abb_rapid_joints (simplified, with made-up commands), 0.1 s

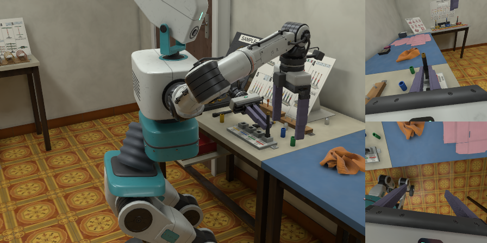R joints 13 118 12 111 126 -102 25, 306 -404 242, 0 0 -100, 0 -100 0, 128. L joints 61 52 -80 122 -93 19 -20, 422 -31 75, 24 -91 -35, -97 -26 -1, 15. Torso joints 194. Base. Camera -241 -1393 718, 22 90 -39, 97 -24 -2
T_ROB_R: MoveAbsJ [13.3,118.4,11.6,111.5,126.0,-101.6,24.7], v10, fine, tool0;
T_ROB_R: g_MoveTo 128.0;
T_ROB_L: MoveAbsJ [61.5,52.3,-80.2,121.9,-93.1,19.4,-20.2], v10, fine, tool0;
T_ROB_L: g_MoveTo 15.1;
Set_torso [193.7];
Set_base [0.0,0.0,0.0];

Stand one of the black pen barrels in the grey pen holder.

T_ROB_L: MoveAbsJ [61.3,52.2,-80.2,121.7,-93.0,19.5,-20.5], v10, fine, tool0;
T_ROB_L: g_MoveTo 0.5;
Set_base [0.1,0.0,0.0];
